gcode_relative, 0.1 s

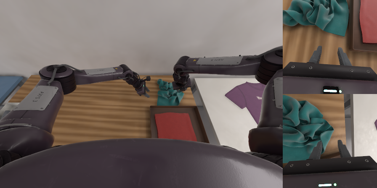R 537 -302 138, 23 -39 -89, -3 -92 39, 44. L 530 -52 90, 0 -55 -84, -100 1 0, 45. Base. Head 0 57. Camera 127 -1 715, 54 0 -84, 0 -100 0

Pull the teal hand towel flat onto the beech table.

T1 G91 G1 X1.0 Y2.3 Z-7.2 A-2.0 B-0.6 C-2.0 S41.4
T2 G91 G1 X-0.3 Y-0.4 Z0.1
